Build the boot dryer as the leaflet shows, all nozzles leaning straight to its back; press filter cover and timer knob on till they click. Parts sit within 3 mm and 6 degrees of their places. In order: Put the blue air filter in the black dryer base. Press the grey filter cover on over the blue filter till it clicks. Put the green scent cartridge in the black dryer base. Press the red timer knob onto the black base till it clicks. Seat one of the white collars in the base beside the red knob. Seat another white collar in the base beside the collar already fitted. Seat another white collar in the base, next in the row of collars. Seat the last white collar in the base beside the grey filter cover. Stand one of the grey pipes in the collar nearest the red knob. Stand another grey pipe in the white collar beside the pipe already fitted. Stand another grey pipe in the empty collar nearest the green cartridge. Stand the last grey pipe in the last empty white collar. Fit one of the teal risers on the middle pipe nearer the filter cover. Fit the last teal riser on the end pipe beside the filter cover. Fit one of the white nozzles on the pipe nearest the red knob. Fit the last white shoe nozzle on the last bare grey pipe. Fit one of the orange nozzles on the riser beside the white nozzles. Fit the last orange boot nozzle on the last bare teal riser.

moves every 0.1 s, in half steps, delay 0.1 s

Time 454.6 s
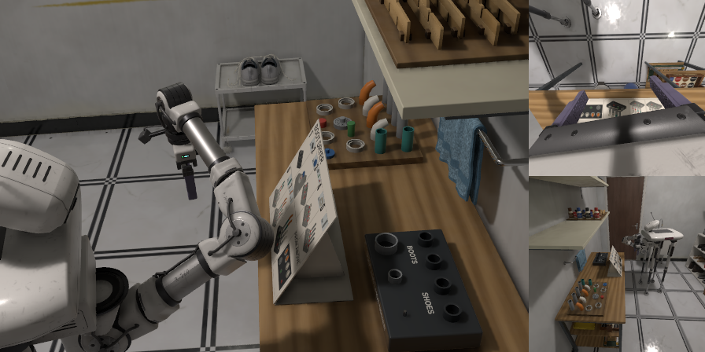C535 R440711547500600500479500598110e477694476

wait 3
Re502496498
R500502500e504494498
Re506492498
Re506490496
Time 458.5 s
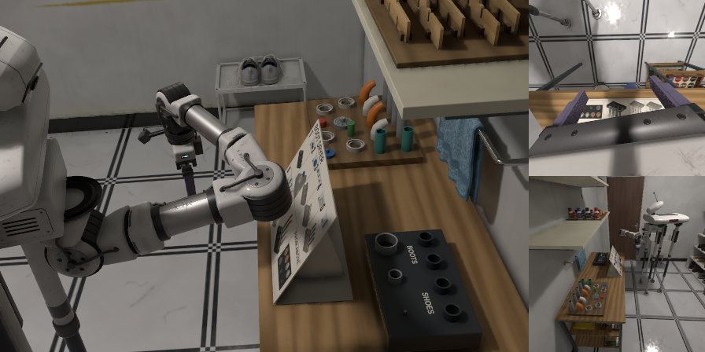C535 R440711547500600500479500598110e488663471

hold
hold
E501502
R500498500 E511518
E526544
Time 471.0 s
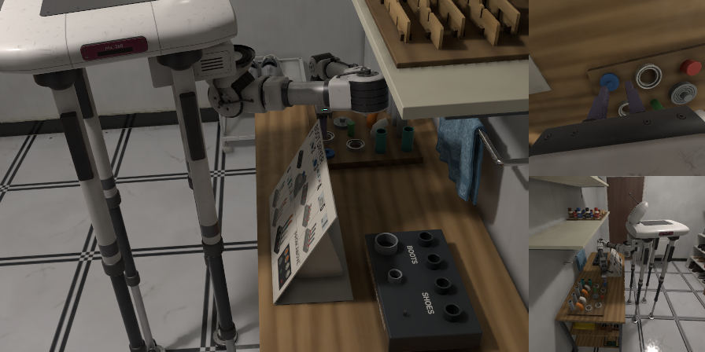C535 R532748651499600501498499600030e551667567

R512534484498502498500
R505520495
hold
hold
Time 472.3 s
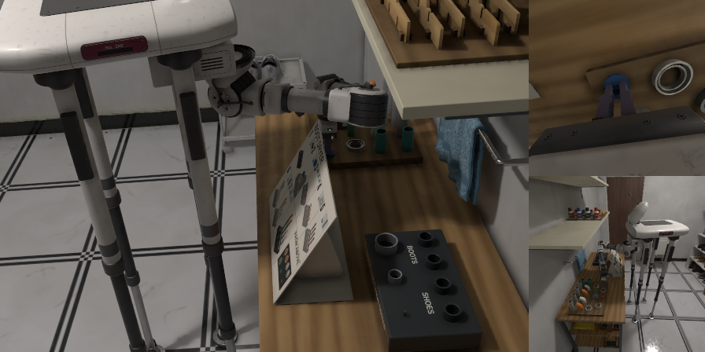C535 R534761648500600500500500600012e550675563

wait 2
R502484498
R507470495e494476490
R525462479e483464474
R544464461
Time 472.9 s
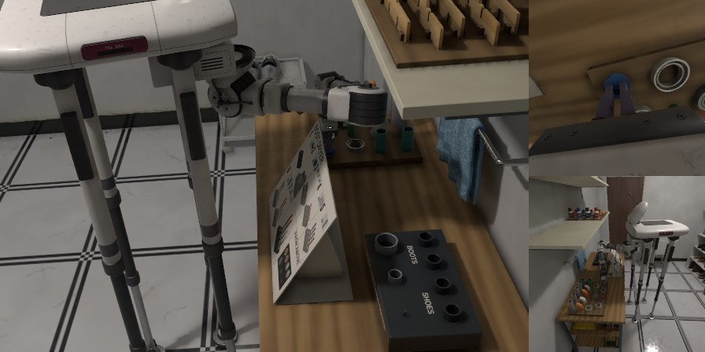C535 R535758647500600500500500600011e549673562

R559468439
R564478424
R562484414e442476428
R557488408
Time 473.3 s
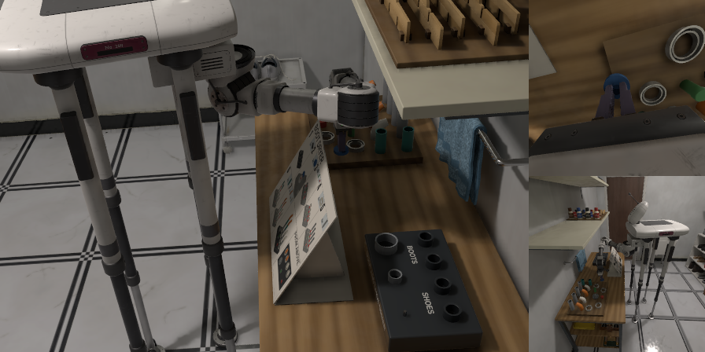C535 R546752636500600500500500600011e541667549

R550488405
R543488401
R535488397e427484441
R530488396e424478446
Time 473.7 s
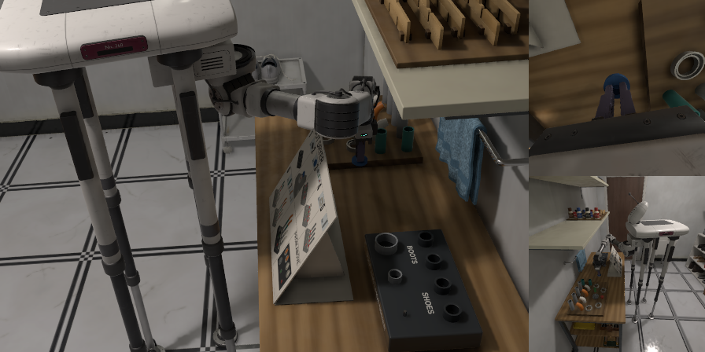C535 R556749616500600500500500600011e527664534

R524488395e425484452
R518488393e424488456
R512488392e423490460
R510490392e424494464
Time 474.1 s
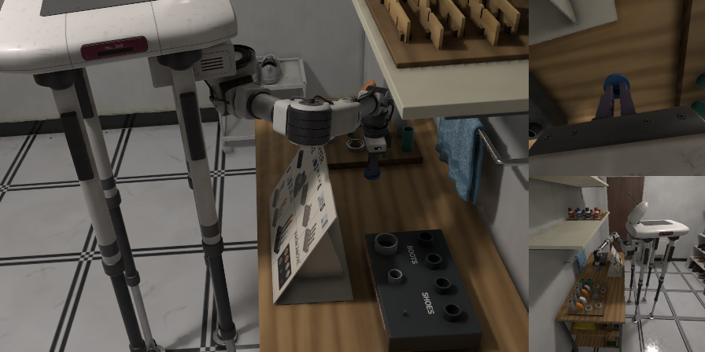C535 R561746593500600500500500600011e511660524

R506490393e427492471
R504488392e428490476
R500488391e427494477
R496488392e432496483
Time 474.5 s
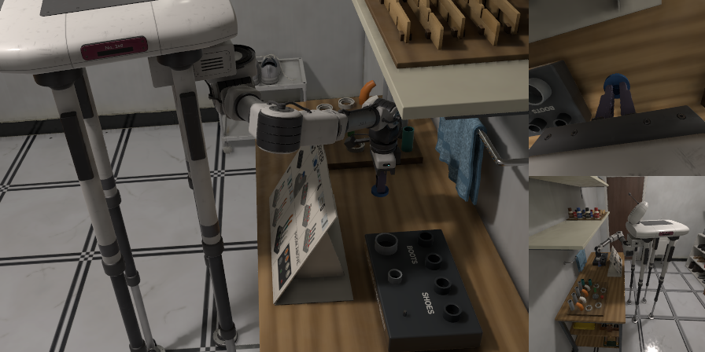C535 R563744571500600500500500600011e495659517

R494490392e436498486
R494490392e441498489
R491492395e448498492
R488494399
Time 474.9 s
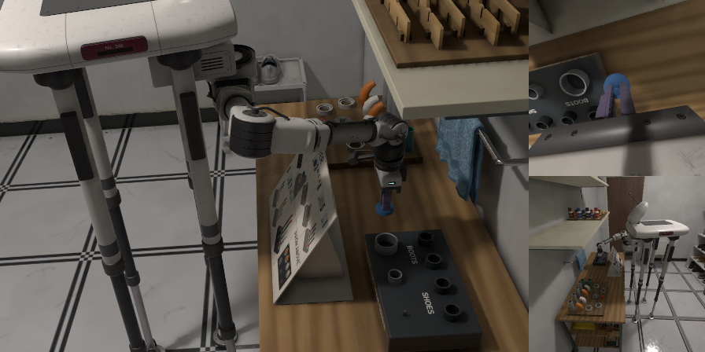C535 R561742548500600500500500600011e481658514

R488500415
R492506437
R494514462
R498518483
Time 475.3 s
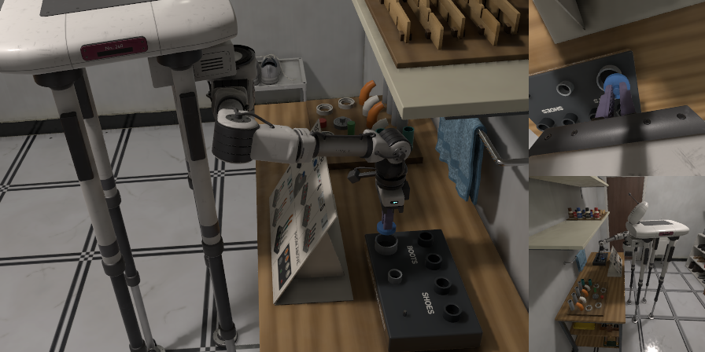C535 R559741530499600500500500600011e474660513

hold
R502504500500498498500
hold
R500500500500500500500
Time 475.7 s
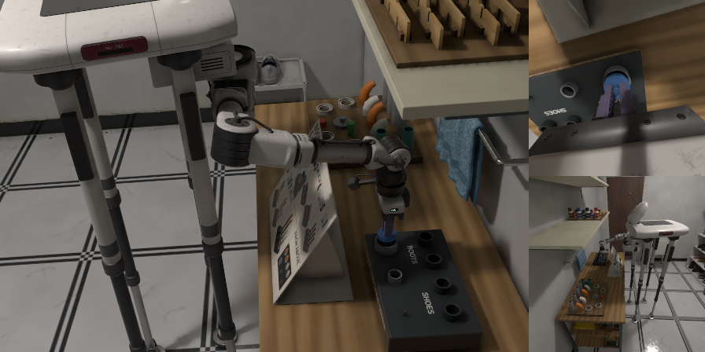C535 R559744528500600500499500600011e473662512

hold
R500504500
R500508500
R500514500e504498501
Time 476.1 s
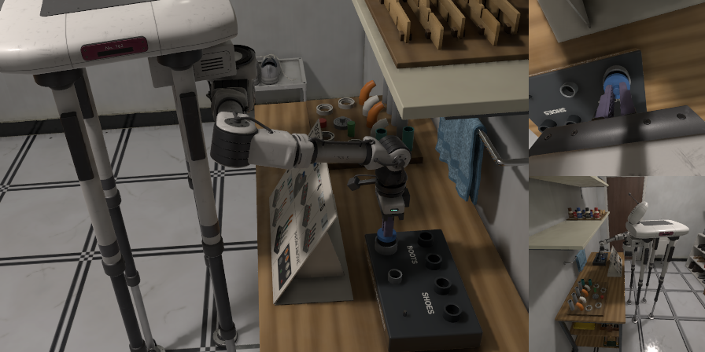C535 R559744528500600500499500600011e473662512

R500518500e504504499
R500520500e502508498
R500522500
R500522500
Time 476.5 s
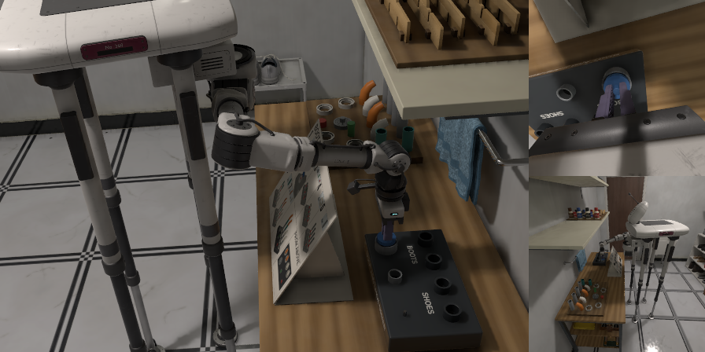C535 R559747528500600500500500600011e474663512

R500522500
R500522500
R500520500
R500512500
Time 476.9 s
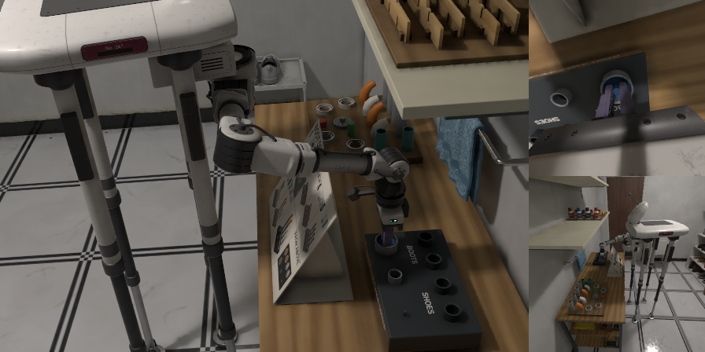C535 R559752528500600500499500600011e474666512

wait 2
R500502500500500500510
R500500500500500500507
hold
R500498500
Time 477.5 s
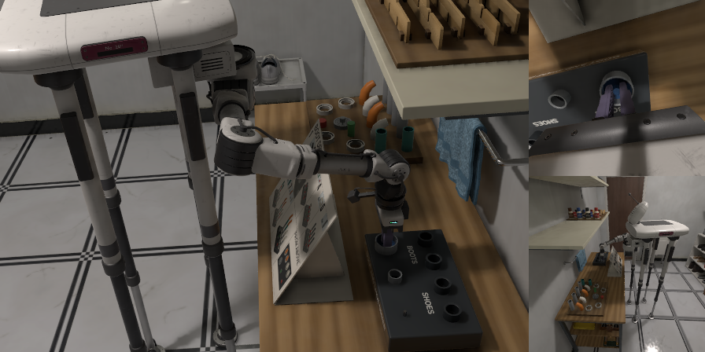C535 R559753528500600500500500600011e475666512

hold
hold
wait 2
R500482500
R500464502
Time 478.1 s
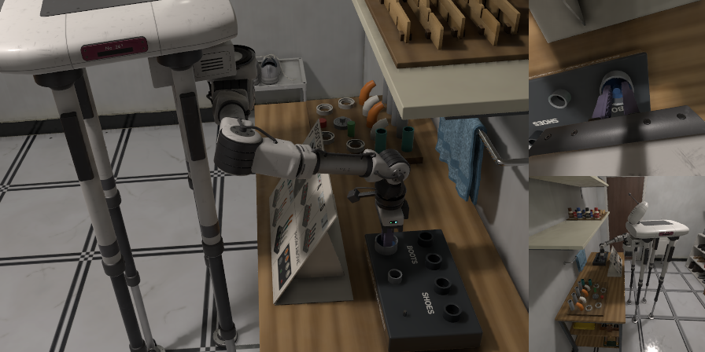C535 R559753528500600500500500600018e475666512

R500458516e497474503
R502464537e505470505
R505474569e521474507
R508482594e533482507
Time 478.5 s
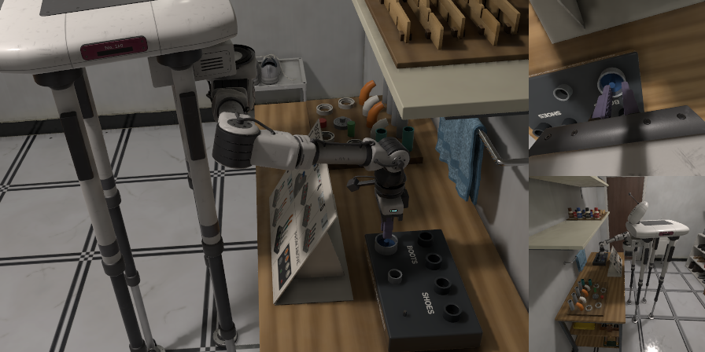C535 R559746531500600500500500600018e474661512

R506492610e543488508
R504498612e551492509
R504502612e557496511
R504502612502500500519e562500514
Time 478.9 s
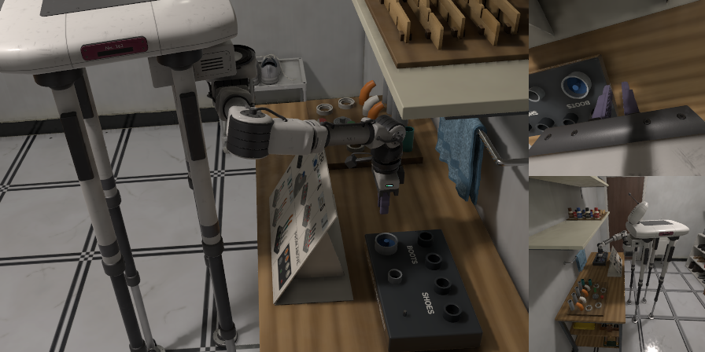C535 R560743553500600499500501600018e483658514

R501502613e568502517
R501502613e575504523
R499502613e578502528
R500502611e580504534
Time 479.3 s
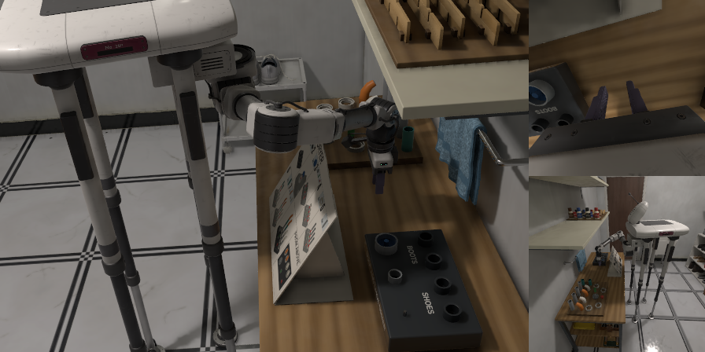C535 R561744576500600500500500600037e497658518

R498502610e581504539
R497502612e584504546
R495502612
R495502612
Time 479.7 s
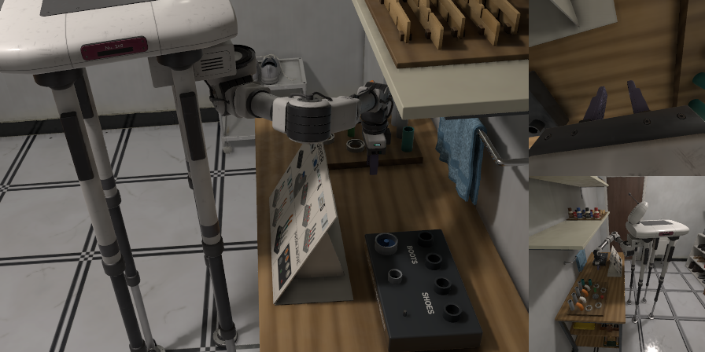C535 R561744600500600500500500600037e515659526

R493502611
R493502611e581506576
R491504611e577502585
R491504611
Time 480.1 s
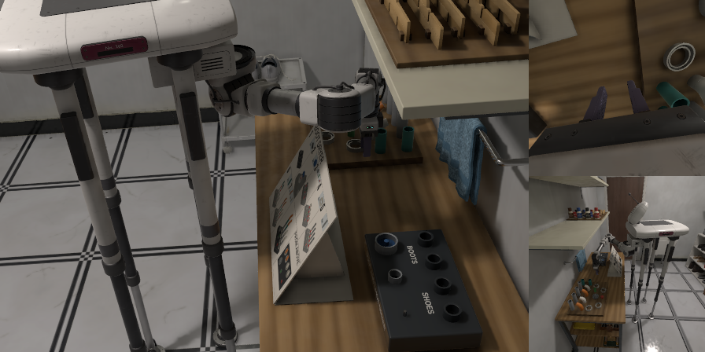C535 R560745623500600500500500600037e533661540

R490502610500500500500
R490500610
R490502610e553510602
R488504610e545508602
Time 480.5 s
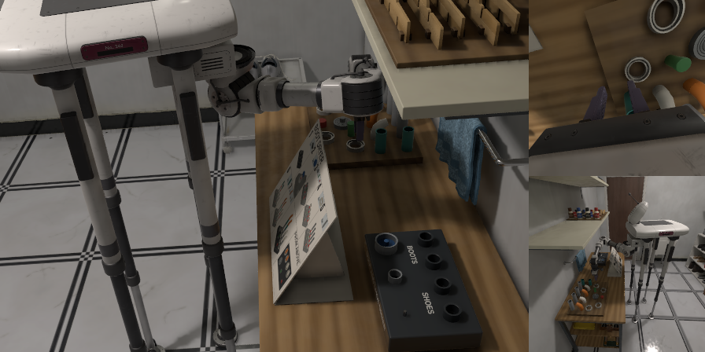C535 R558745647500600500500500600037e547663560

R488502610e537510607
R486502610e531516609
R486504610e523514606
R484510607e517518608
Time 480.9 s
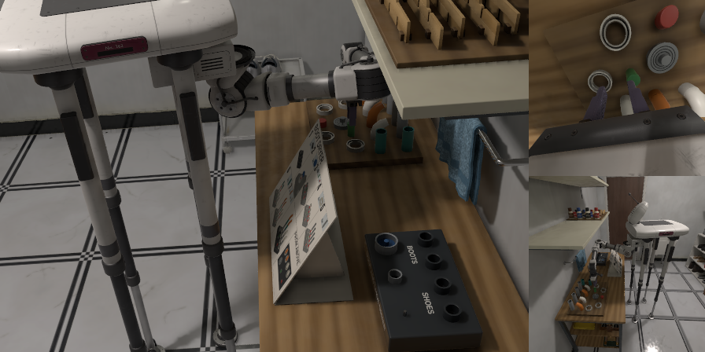C535 R555746670500600499500501600037e555666582

R485518595e510518592
R489524577500498498500
R493526548
R497526522
